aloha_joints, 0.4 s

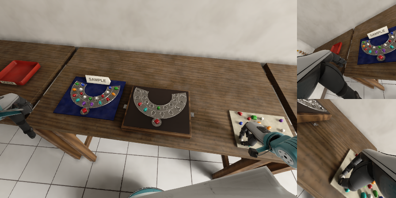R joints -47 36 24 127 21 -48 34, 259 -443 21, 2 0 -100, 94 -34 2, 4, tips 15 32 124, 16 58 126, 6 44 73. L joints 53 70 -57 138 38 -90 81, 412 302 199, 2 1 -100, -94 -34 -2, 96, tips 15 12 123, 21 -106 124, 4 -106 125. Torso joints 366. Base. Head -12 53. Camera 121 -15 594, 59 -13 -80, -21 -98 0
[0.932, 1.215, -0.995, 2.403, 0.671, -1.575, 1.416, 1.00, 0.015, 0.012, 0.123, 0.021, -0.106, 0.124, 0.004, -0.106, 0.125, -0.816, 0.624, 0.419, 2.218, 0.362, -0.838, 0.597, 0.04, 0.015, 0.032, 0.124, 0.016, 0.058, 0.126, 0.006, 0.044, 0.073, 0.366, 0.000, 0.000, 0.000, -0.211, 0.925]

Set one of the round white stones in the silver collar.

[0.932, 1.216, -0.995, 2.403, 0.671, -1.574, 1.417, 1.00, 0.015, 0.012, 0.123, 0.021, -0.106, 0.124, 0.004, -0.106, 0.125, -0.820, 0.626, 0.426, 2.223, 0.366, -0.841, 0.597, 0.01, 0.015, 0.034, 0.124, 0.016, 0.056, 0.125, 0.006, 0.044, 0.072, 0.366, 0.000, 0.000, 0.000, -0.211, 0.925]
